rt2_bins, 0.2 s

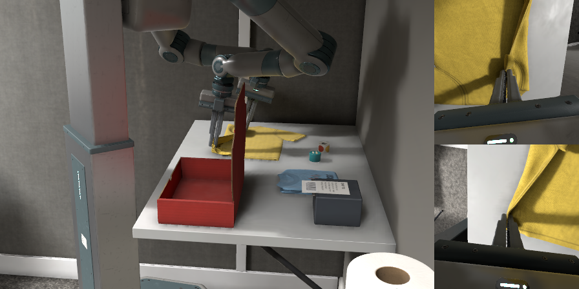R 291 65 34, -13 9 -99, 78 -60 -16, 3. L 481 166 32, -17 22 -96, -76 60 27, 4. Base. Camera -585 -1430 634, 48 81 -33, 86 -51 0

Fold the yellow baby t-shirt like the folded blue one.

0 132 122 129 145 150 129 255 128 128 128 128 128 128 242 128 128 128
